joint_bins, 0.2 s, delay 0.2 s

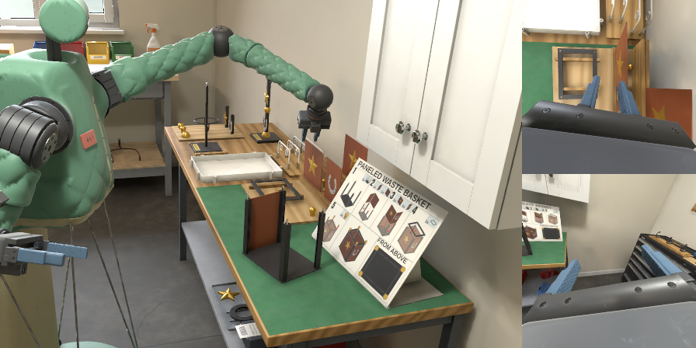R joints -19 19 78 143 86 -69 136, 346 -627 341, 100 3 -7, 6 -90 42, 110. L joints 114 51 -122 99 -96 101 143, 781 453 249, -10 52 -85, 98 18 0, 33. Torso joints 667. Camera 726 -1423 846, -6 93 -37, 100 8 5

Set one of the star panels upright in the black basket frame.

128 128 128 128 128 128 128 255 125 128 126 115 131 128 128 76 128
